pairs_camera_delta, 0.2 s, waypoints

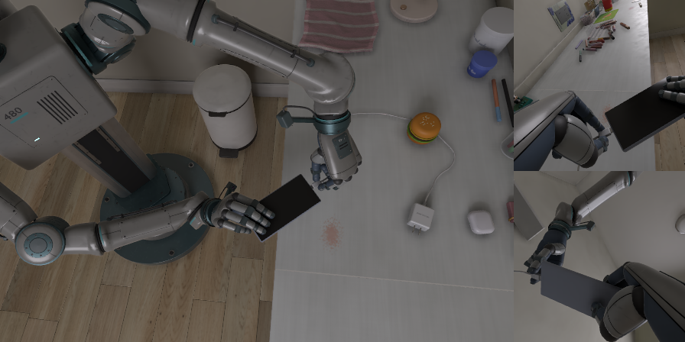R 22 100 689, 88 35 -33, -13 -49 -86, 1, tips 18 45 115, 23 63 122, 4 61 120, -12 59 120, -17 31 85. L 126 20 702, -20 41 89, -55 -80 24, 0, tips 13 -41 120, 16 -61 122, 7 -35 82, -8 -29 71, -16 -30 61. Camera 766, -8 -41 -91

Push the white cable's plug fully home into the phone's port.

R: position x=+2 y=-3 z=+1 rotation rx=+0.6 ry=-0.2 rz=+0.5 grip=-1 thumb thumb_x=+3 thumb_y=+26 thumb_z=-20 index index_x=-3 index_y=-15 index_z=-5 middle middle_x=+1 middle_y=-12 middle_z=-6 ring ring_x=+1 ring_y=-6 ring_z=-2 little little_x=+0 little_y=+0 little_z=+1 | L: position x=-7 y=+4 z=-1 rotation rx=+0.0 ry=-0.1 rz=+0.4 grip=+1 thumb thumb_x=+7 thumb_y=-30 thumb_z=-17 index index_x=+6 index_y=+31 index_z=-14 middle middle_x=+0 middle_y=+2 middle_z=-4 ring ring_x=+0 ring_y=+1 ring_z=-4 little little_x=+1 little_y=+0 little_z=-1
